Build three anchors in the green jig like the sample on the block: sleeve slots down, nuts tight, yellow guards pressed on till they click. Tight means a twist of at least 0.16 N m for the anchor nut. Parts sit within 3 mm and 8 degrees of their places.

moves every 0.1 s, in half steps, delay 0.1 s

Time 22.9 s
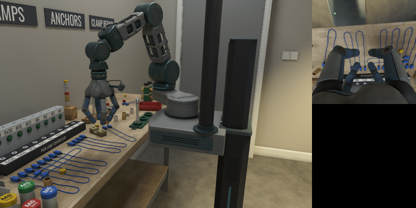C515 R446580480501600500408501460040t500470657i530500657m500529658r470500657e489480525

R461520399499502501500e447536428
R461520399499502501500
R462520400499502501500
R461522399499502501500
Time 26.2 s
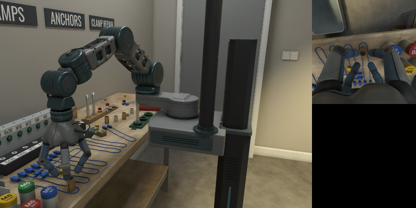C515 R435597418500600500407500464040t500470657i530500657m500529658r470500657e466504477

hold
R503490500
R507482501500498500500
R510488501
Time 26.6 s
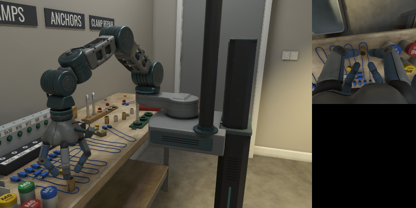C515 R436595418500600500407500464040t500470657i530500657m500529658r470500657e467503477

R510500501
R506508500
R503510500
R500508500
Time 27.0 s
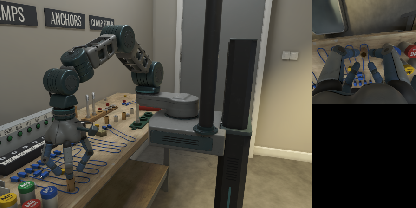C515 R437596418500600500407500464040t500470657i530500657m500529658r470500657e467503477

R500506500
hold
hold
hold
R499516501
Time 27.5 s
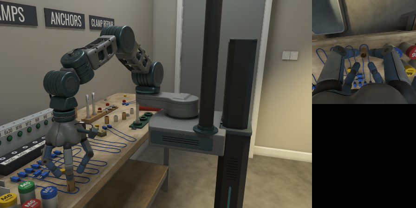C515 R437597418500600500407500464040t500470657i530500657m500529658r470500657e467503477

R500532503
R501540501
R501534501
R501522501
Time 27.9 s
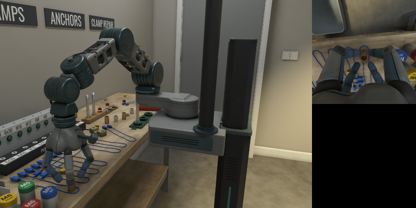C515 R437603418500600500407500463040t500470657i530500657m500529658r470500657e466506475

hold
hold
Rt500504500i496500500m500495500r504500500
hold
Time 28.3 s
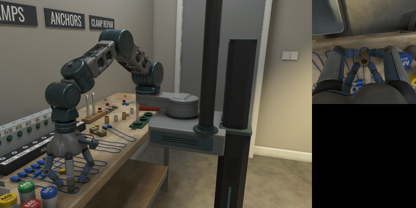C515 R437605418500600500407500464038t500471657i529500657m500529658r471500657e466506475

Rt500504500i496500500m500495500r504500500
Rt500504500i496500500m500495500r504500500
Rt500504500i496500500m500495500r504500500
Rt500504500i496500500m500495500r504500500
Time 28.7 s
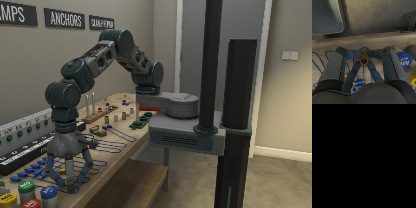C515 R437605418500600500407500464027t500477657i524500657m500522658r476500657e466506475

Rt500504500i496500500m500495500r504500500
Rt500504500i496500500m500495500r504500500
Rt500499500i496500500m500500499r504500500
Rt500499500i501500500m500500499r504500500
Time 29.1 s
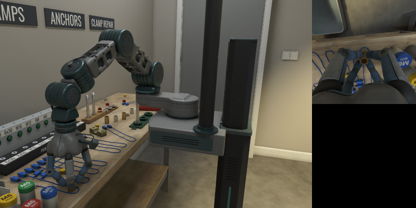C515 R437605418500600500407500464021t500479658i521500658m500520658r480500657e466506475

Rt500501500i499500500m500497499r499500500
Rt500505499i494500498m500492498r504500498
Rt500507498i490500496m500489496r508500496
Ri492500496m500491496r507500496
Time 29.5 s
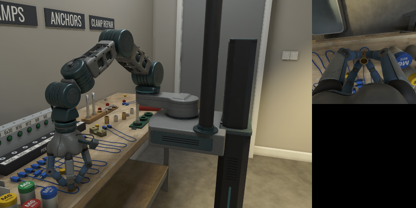C515 R437605418500600500407500464020t500480658i520500658m500518658r481500657e466506475

Rt500506497i492500496m500490495r508500496
hold
Rr507500497
hold
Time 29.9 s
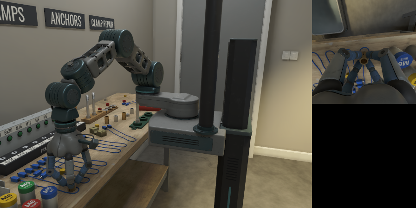C515 R437605418500600500407500464019t500480657i520500657m500518658r482500657e466506475

hold
R500482503
R502464507e506488517
R508446527
R514440552i491500496
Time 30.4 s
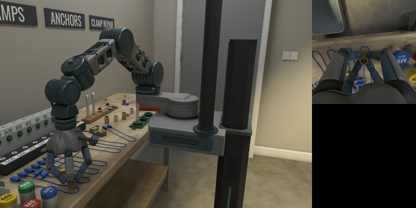C515 R438600419500600500407500463019t500480657i520500657m500518658r482500657e468503479

R520448580t500507497i490500496m500489495r508500497
R525462598t500508497i489500495m500487494r509500496
R528472607t500508496i488500494r510500495
R529474608
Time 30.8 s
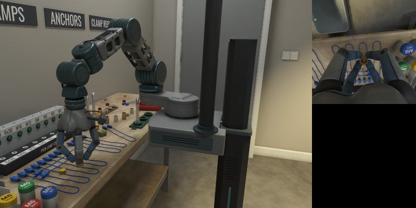C515 R442591436500600499407500464019t500480657i520500657m500518658r482500657e475492495

R528474610m499487493
R528474610
R528474610
R528474607
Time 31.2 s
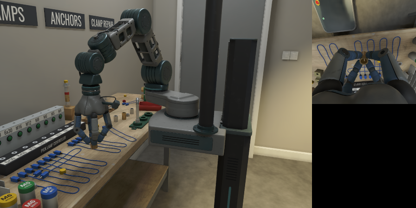C515 R449585459500600499407499463018t500480657i520500657m500518657r482500657e485483514

R528472607
R528474607e560476579
R528474610
R528474610
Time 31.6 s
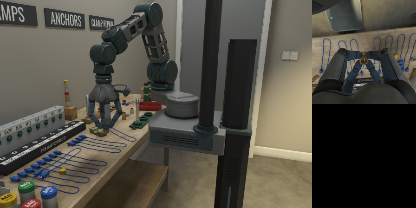C515 R455580481500600499407499463018t500480657i520500657m500518657r482500656e498477531

R528474607
R528474607
R529472608i489499495m499486493r509499496
R527474608
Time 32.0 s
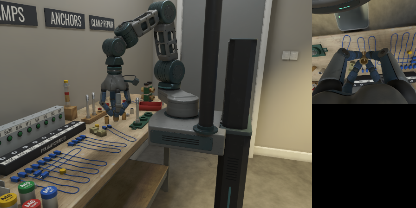C515 R462574504500600499407500463018t500480657i520500657m500517657r482500656e513474545

R527474608
R527474608
R528474607
R528474607
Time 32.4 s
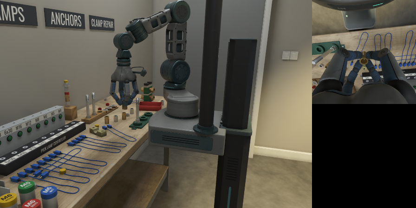C515 R468569526500600499407499463018t500480657i520500657m500517657r482500657e530473553

R527472608
R527474608i489499495m499486493r509499496
R525476601i489499495m499486493r509499496
R522478593i489499495m499486493r509499496
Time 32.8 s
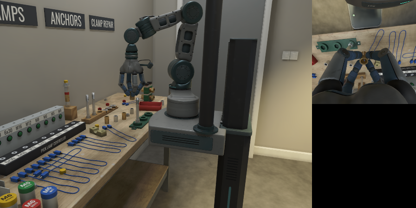C515 R474564549500600499407499463018t500480657i520500657m500517657r482500657e543474551

R516490570503500500500i489499495m499486493r509499496
R510502545i489499495m499486493r509499496
R503512520i489499495m499486493r509499496
R500512506i489499495m498486493r509499496
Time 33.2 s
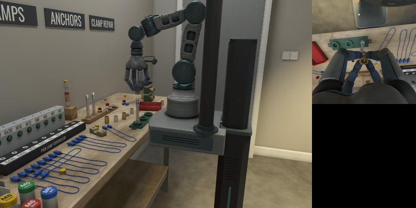C515 R478562561500600499407500463018t500480657i520500657m500517657r482500657e545474549

R497508500i489499495m498486493r509499496
R497504500i489499495m498486493r509499496
Ri489499495m498486493r509499496
Ri489499495m498486493r509499496
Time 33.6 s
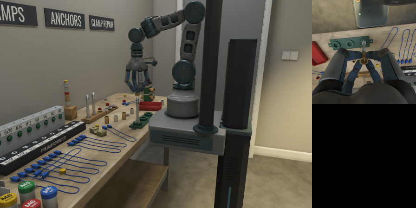C515 R478564562500600500407500463018t500480657i520500657m500517657r482500657e544474549

Ri489499495m498486493r509499496
Ri489499495m498486493r509499496
Ri489499495m498486493r509499496
R500504500i489499495m498486493r509499496
R501510499i489499495m498486493r509499496
R501516499i489499495m498486493r509499496
R500518500i489499495m498486493r509499496
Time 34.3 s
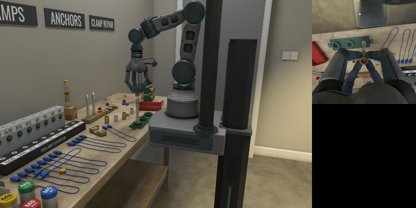C515 R478565562500600500407500463018t500480657i520500657m500517657r482500657e543474550

R500524500i489499495m498486493r509499496
R500532500i489499495m498486493r509499496
R501548501i489499495m498486493r509499496
R500568500i489499495m498486492r509499496
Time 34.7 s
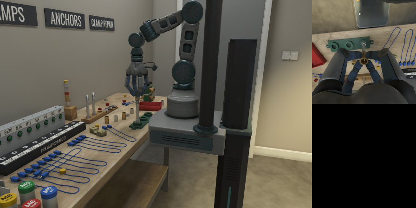C515 R478572562500600500407500463018t500480657i520500657m500517657r482500657e540473550

R500582500i489499495m498486492r509499496
R500588500i489499495m498486493r509499496e442510511
R500578500i490499495m498486493r509499496
R503560500i490499495m498486493r509499496
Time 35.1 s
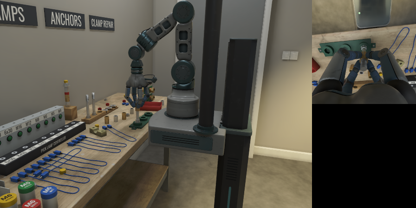C515 R478589562501600500407501463018t500480657i520500657m500517657r482500657e528475552

R500536500t500504498i495499498m499493497r504499498
R500516500t500499500i499500500m500500499r499500500
Rt500498500i502500500m500502500r498500500
Rt500496500i504500500m500504500r496500500
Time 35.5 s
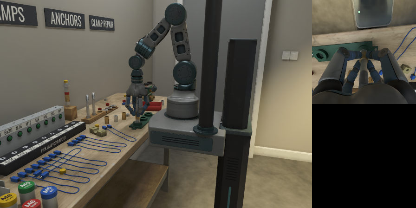C515 R478595562500600500407500463021t500479657i520500657m500519657r481500657e524475553

Rt500492500i509500500m500510500r491500500
Rt500492500m500510500r491500500
Rt500495500
Rt500499500
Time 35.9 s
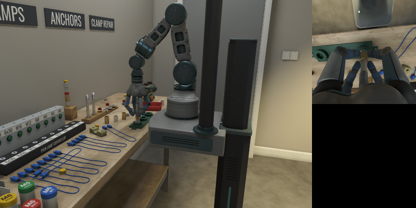C515 R478595562500600500407500463038t500471657i528500657m500527657r473500657e524475553

hold
hold
R500484500
R500464500
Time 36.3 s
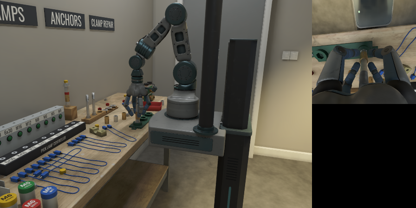C515 R478594562500600500407500463040t500471657i530500657m500530657r471500657e525475553

R500438500
R500416500
R494402506
R488400513
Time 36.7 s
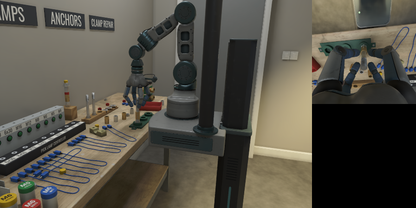C515 R477578562499600500407500463040t500471657i530500657m500530657r471500657e537474551

R472416529499498499500
R454438548
R438468565501498499500
R428494575501498499500
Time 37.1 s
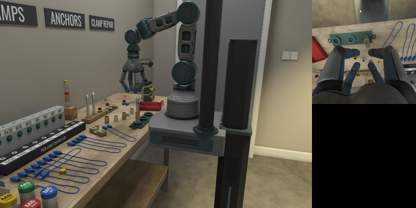C515 R469564571500600500407500462040t500471657i530500657m500530657r471500657e534474551

R424514580500496500500e410514539
R424524580e412522543
R428532578501498501500e413528545
R425538575
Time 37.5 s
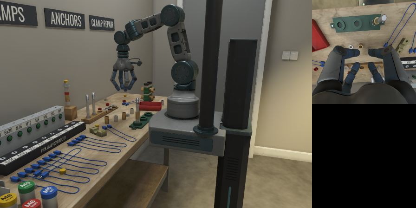C515 R454568588500600499408500460040t500471657i530500657m500530657r471500657e515478560

R428546575503498500500
R432552574501496501500
R431554572
R431554572501498501500
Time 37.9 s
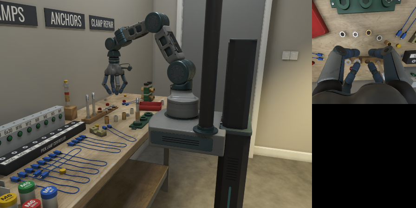C515 R440578603501600499409500458040t500471657i530500657m500530657r471500657e498486570

R431554572
R431554572501498501500
R431554572503498503500
R432554571503496503500
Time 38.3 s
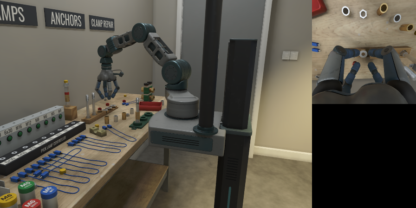C515 R426589618501600499410500457040t500471657i530500657m500530657r471500657e482499580

R434552569
R437552567501498501500
R452548551
R468542533
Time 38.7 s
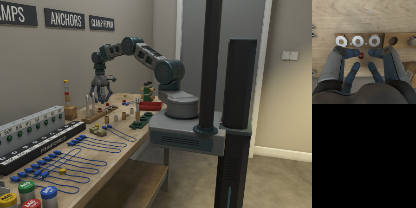C515 R414599632501600499410500456040t500471657i530500657m500530657r471500657e468516588

R485528516
R494520506
R499510501
R499506501
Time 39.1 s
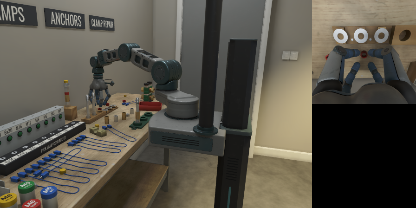C515 R412603634500600500410500456040t500471657i530500657m500530657r471500657e466520589

hold
hold
hold
R501510499
R499522499e500518503
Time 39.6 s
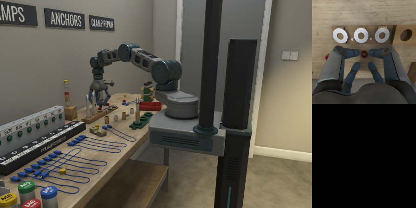C515 R412604634500600500410500456040t500471657i530500657m500530657r471500657e466521589

R499530499
R500528500
R501516501
hold
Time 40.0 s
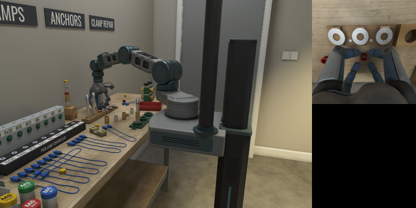C515 R412609634500600500410500456040t500471657i530500657m500530657r471500657e465524589

R500500500
Rt500504500i495500500m500496500r504500500
hold
Rt500504500i495500500m500496500
Rt500504500i495500500m500496500r504500500
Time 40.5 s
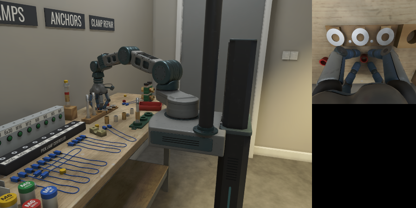C515 R412610634500600500410500456034t500474657i526500658m500527657r473500657e465524589

Rt500504500i495500500m500496500
Rt500504500i495500500m500496500r504500500
Rt500504500i495500500m500496500r504500500
Rt500504500i495500500m500496500
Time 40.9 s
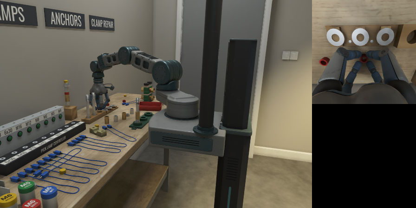C515 R412610634500600500410500456025t500479657i521500658m500522657r477500657e465524589

Rt500504500i495500500m500496500r504500500
Rt500499500i500500499m500498500r499500500
Rt500502499i495500497m500496498r504500498
Rt500505497i490500495m500491496r509500496
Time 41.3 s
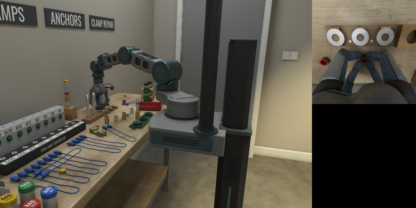C515 R412609634500600500410500456021t500480657i519500658m500520658r478500657e465524589

Rt500508496i487500494m500488494r512500494
hold
Rr511500495
hold
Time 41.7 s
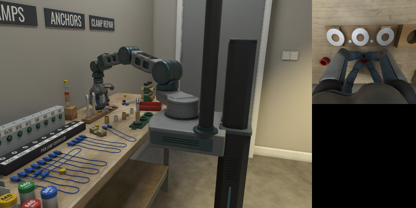C515 R412610634500600500410500456018t500482656i517500657m500519657r480500656e465524589

hold
R501484499
R507470493
R522458477
R537454458
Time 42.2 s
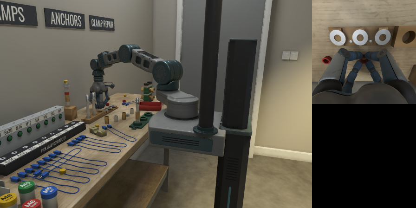C515 R414605632500600500410500456018t500482656i517500657m500519657r480500657e468519588

R555452442
R565454432
R568456429
R568458429
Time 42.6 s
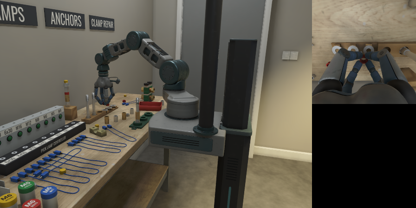C515 R426595618499600501410500456018t500482656i517500657m500519657r480500657e481501581

R568458429
R569458428
R569458428e573450459
R566458428e575458459
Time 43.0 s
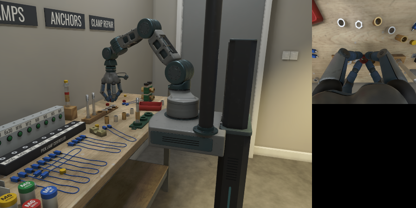C515 R440586603499600501410500456018t500482656i517500657m500519657r480500657e496488571

R568458429
R566458428
R566458428
R566456428
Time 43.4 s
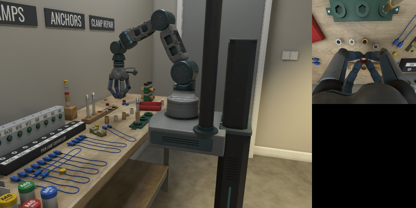C515 R454577588499600501410500456018t500482656i517500657m500519657r480500657e513479561

R568456429
R568458429
R566458431
R563460431
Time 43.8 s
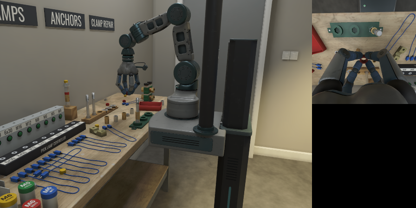C515 R468569573499600501410500456018t500482656i517500657m500519657r480500657e532474553

R555468439
R545480449
R529502467
R515522481
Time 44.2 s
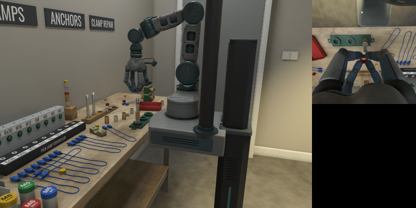C515 R478565562499600501410500456018t500482656i517500657m500519657r480500657e544474549

R504526493
R501518499
R500508500
R500504500
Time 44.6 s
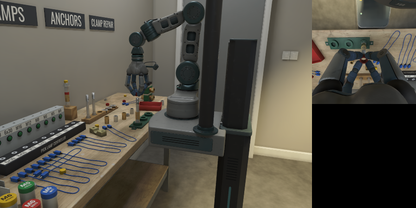C515 R478569561500600500410500456018t500482656i517500657m500519657r480500657e543474550

hold
hold
hold
R499506501
R500514503
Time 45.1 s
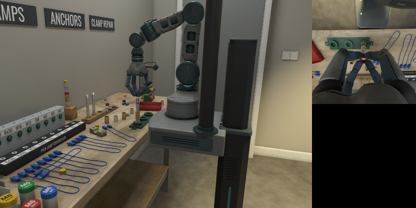C515 R478569561500600500410500456018t500482656i517500657m500519657r480500657e543474550

R501518501
R500518500
R500528500i489499495m499489494r511499495
R500544500
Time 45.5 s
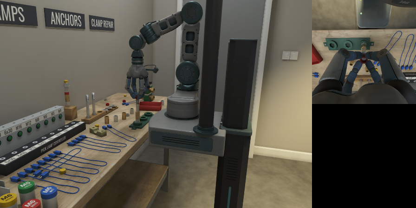C515 R478574561500600500410500456018t500482656i517500657m500519657r480500657e540474550

R500560500
R500568500
R500558500
R500542500t500505498i492499496m499492496r508499496e473508502
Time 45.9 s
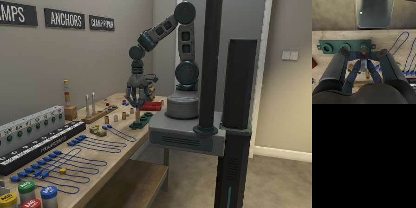C515 R478587562500600500410500456018t500482657i517500657m500519656r480500656e532474552

R500520500t500502500i497500499m500497499r503500499e487510499
R501506499t500499500i501500500m500501500r499500500
Rt500497500i503500500m500503500r497500500
Rt500495500i505500500m500505500r495500500
